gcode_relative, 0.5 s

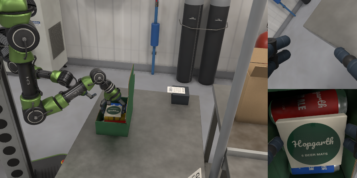R 451 -209 116, 3 8 -100, -89 45 0, 87, tips 0 -51 145, 12 52 147, -12 53 147. L 411 134 70, 70 54 -46, 16 -75 -64, 64, tips 0 41 145, 12 -40 147, -12 -40 146. Base. Camera 139 -1289 943, 32 79 -52, 93 -36 1

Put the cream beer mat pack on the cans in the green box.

T1 G91 G1 X-0.7 Y0.6 Z-25.0 A0.0 B0.0 C0.0 S72.7
T1 M100 (thumb) 0.0 -8.0 0.0
T1 M100 (index) 0.0 7.1 -1.0
T1 M100 (middle) 0.0 8.1 -0.1
T2 G91 G1 X0.0 Y0.0 Z0.0 A0.0 B0.0 C0.0 S63.7
